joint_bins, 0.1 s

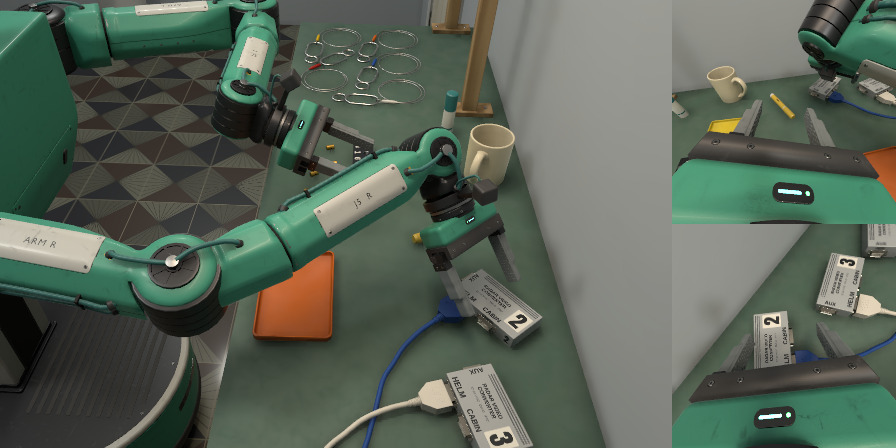R joints 86 11 -75 51 34 -94 80, 865 -203 68, 46 -52 -72, -73 -68 3, 93. L joints 88 23 -86 112 18 -81 70, 676 -8 144, 94 -14 -31, -22 -95 -22, 62. Torso joints 379. Camera 669 -753 696, -3 73 -68, 100 5 1

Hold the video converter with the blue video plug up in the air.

129 121 127 116 125 131 130 216 127 127 127 127 121 128 130 145 128
